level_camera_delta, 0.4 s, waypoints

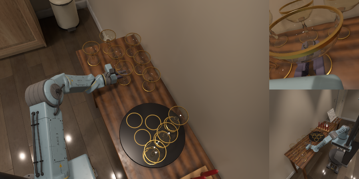R 1 909 586, 90 12 41, 41 1 -91, 9. Camera 980, 5 88 48, 100 -6 0

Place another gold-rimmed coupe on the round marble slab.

R542470351500532501491
